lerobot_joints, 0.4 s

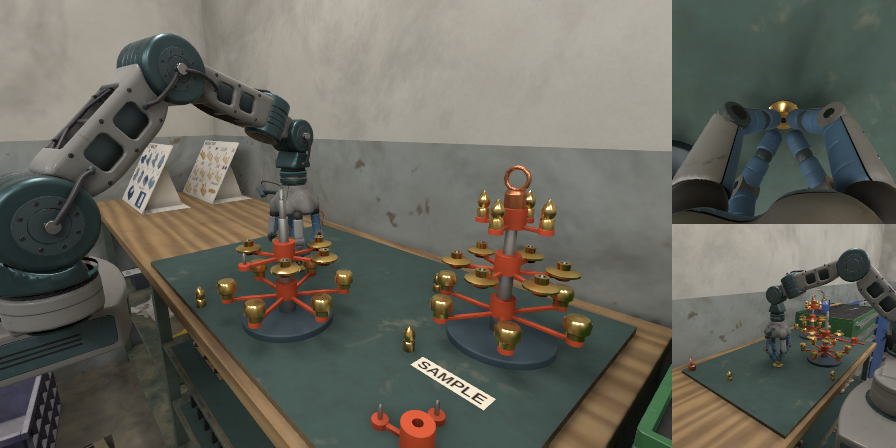R joints 85 -99 38 80 0 63 39, 518 -58 55, 0 0 -100, 90 -43 0, 16, tips 0 -18 157, 17 0 157, 0 17 158, -17 0 158. Torso joints 580. Base. Camera 87 -739 339, 61 75 -26, 78 -63 -1
{"j1.pos": 85.4, "j2.pos": -98.9, "j3.pos": 37.6, "j4.pos": 80.1, "j5.pos": -0.2, "j6.pos": 62.6, "j7.pos": 39.2, "grip.pos": 10, "thumb_x.pos": 0.0, "thumb_y.pos": -17.6, "thumb_z.pos": 157.4, "index_x.pos": 17.4, "index_y.pos": 0.0, "index_z.pos": 157.5, "middle_x.pos": 0.0, "middle_y.pos": 17.5, "middle_z.pos": 157.6, "ring_x.pos": -17.3, "ring_y.pos": 0.0, "ring_z.pos": 157.5, "t1.pos": 580.2, "forward.pos": 0.0, "left.pos": 0.0, "turn_left.pos": 0.0}

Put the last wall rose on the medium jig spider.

{"j1.pos": 86.0, "j2.pos": -99.6, "j3.pos": 39.0, "j4.pos": 81.6, "j5.pos": 0.5, "j6.pos": 59.3, "j7.pos": 38.2, "grip.pos": 10, "thumb_x.pos": 0.0, "thumb_y.pos": -17.8, "thumb_z.pos": 157.5, "index_x.pos": 17.4, "index_y.pos": 0.0, "index_z.pos": 157.9, "middle_x.pos": 0.0, "middle_y.pos": 17.1, "middle_z.pos": 157.8, "ring_x.pos": -17.7, "ring_y.pos": 0.0, "ring_z.pos": 157.7, "t1.pos": 580.2, "forward.pos": 0.0, "left.pos": 0.0, "turn_left.pos": 0.0}
